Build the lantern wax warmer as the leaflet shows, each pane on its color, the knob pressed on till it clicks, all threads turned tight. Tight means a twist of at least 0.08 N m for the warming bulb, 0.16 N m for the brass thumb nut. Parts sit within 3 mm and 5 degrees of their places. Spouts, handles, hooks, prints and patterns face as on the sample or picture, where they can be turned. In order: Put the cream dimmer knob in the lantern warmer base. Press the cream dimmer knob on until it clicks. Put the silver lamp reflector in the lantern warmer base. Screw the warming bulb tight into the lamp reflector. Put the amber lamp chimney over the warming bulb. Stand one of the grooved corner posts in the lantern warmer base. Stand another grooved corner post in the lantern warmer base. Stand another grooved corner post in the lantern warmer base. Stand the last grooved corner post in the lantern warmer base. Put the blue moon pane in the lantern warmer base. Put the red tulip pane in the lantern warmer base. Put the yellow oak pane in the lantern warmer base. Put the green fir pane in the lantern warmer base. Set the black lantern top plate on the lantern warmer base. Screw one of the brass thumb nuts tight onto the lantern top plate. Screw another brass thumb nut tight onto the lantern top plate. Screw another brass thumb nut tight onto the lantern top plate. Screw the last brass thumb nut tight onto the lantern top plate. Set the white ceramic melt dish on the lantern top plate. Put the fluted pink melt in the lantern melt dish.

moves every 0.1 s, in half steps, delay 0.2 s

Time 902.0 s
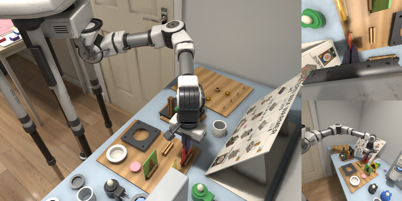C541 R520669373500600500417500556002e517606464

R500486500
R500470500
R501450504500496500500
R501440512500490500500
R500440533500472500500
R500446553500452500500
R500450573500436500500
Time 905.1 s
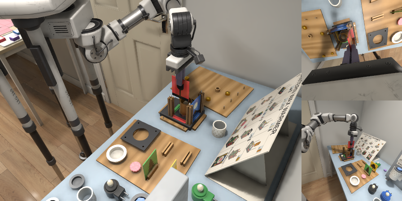C541 R519635422500600500438500422002e506588511

R500520500
R500514500
R500508500
hold
hold
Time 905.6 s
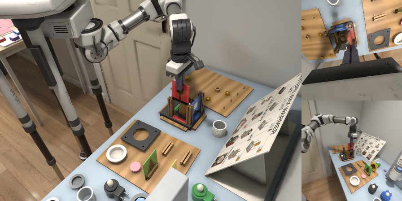C541 R519640422500600500438500422002e507590511

hold
R500514500
R500530500
R500548500
R499556498
R500560500
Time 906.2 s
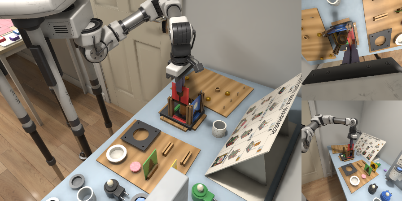C541 R519643422500600501438500422002e507591511

R500560500
R498556501
R498550501
R500536500
R500522500
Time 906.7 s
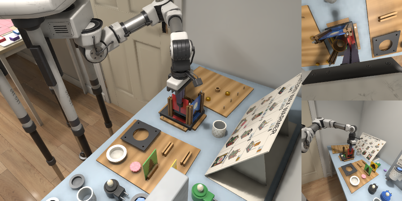C541 R519659422500600501438500422002e509597512

hold
hold
hold
R500502500501500502512
hold
hold
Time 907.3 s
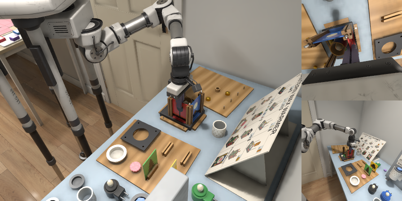C541 R519664422500600500438500422002e510600512

hold
hold
hold
hold
hold
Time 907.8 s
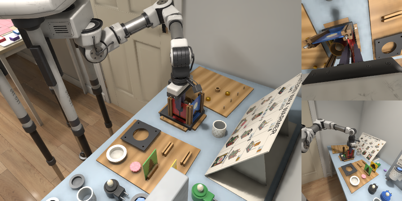C541 R519664422499600501438500422014e510600512

R502486499
R500472497
R499454496500496500500
R496446488500492500505
R493456468500478500500
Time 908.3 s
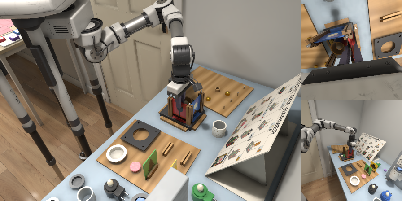C541 R519661422499600501438500422014e510599511

R488476444500462500500
R482490420500448500500e518482424
R479496406500438500500
R477496397500432500500
R477496394499430498500e515506398
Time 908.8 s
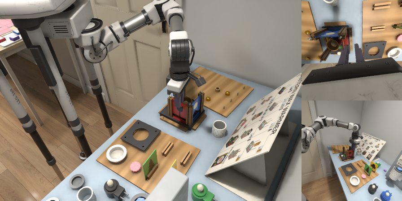C541 R517653411499600500459500409019e511592501

R479496396499430498500e513516398
R477498397500430500500e503506398
R477494397500430500500e490488394
R476494395499430498500
R477494394499430498500
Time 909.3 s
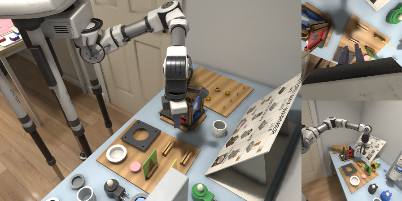C541 R512652385499600500519500402019e515592475

R478496399500432500500
R479496410500440500500
R483500425499450498500
R489512448499464498500
R493526468500478500500
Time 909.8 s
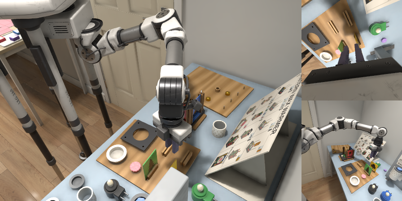C541 R507651361499600500567501426019e509589449

R499532486500490500500
R499528496
R500516500
hold
hold
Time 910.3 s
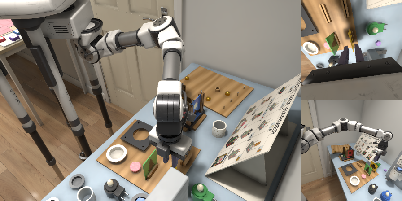C541 R505656351500600500583500443019e507592441

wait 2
R500514500
R500530500
R500544500
R500548500
R498544501
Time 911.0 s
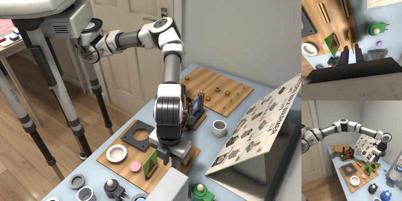C541 R505658351500600500582500443019e508594441

R498534501
R500518500
hold
hold
R500500500500500500481
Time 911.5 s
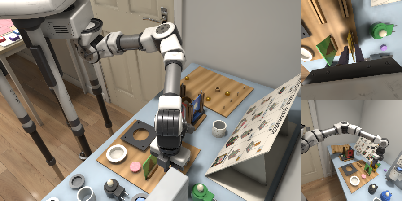C541 R504669351500600500582500443019e509598440

hold
hold
hold
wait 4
R500484500
R500466500
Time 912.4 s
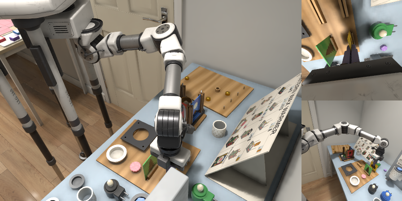C541 R504669351500600500582500443002e509598440

R503446508500504500500
R506438518500510500500
R513444540500522500500
R520456560500532500500
R526464573500538500500
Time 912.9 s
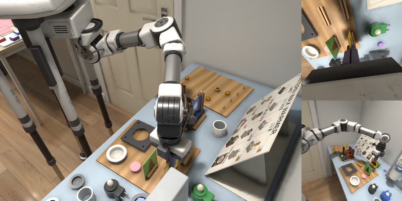C541 R505658353500600500580500439002e508593443

R525466576500540500500e520492575
R524466575500540500500e524514575
R526466573501540502500e522520571
R528466574501538502500e515508569
R526466573500538500500e508496570
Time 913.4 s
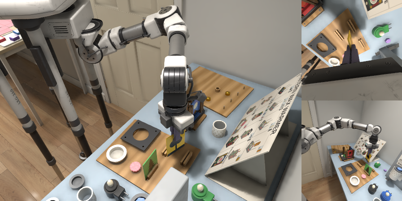C541 R511648372500600499555499416002e513590461

R524464575500540500500e503494570
R524466575502540499500
R526466573502540499500
R526466573500540500500
R526466573501540502500
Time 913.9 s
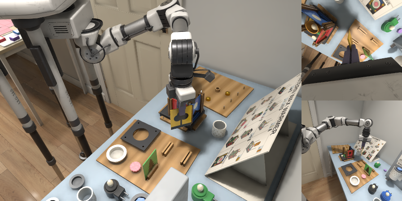C541 R517640391500600500523500403002e514591479

R527468575501538502500
R526472573500538500500e487496565
R526476573500540500500e484496565
R526480573500540500500
R526484573500540500500
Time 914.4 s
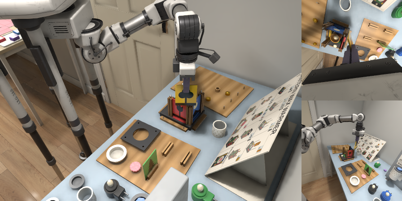C541 R524632410500600499488499401002e512590497

R526490573500540500500
R526492573502540499500
R526494573502538499500e478506554
R525498569501536502500e470490556
R518512554501528502500e471484545
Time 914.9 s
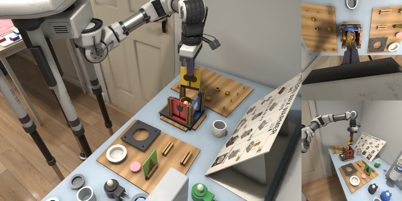C541 R530628429500600500454500411002e508593512

R511526534500518500500e483500530
R505534516500510500500e493510518
R504530505e500514507
R500518500
R499506498
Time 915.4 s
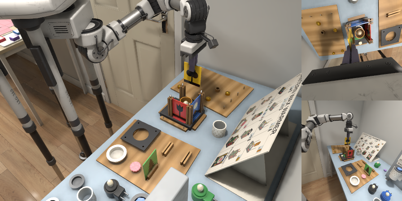C541 R533632439500600500439500421002e502593522

hold
R500500500
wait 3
R500510500
R503518500
R503524500
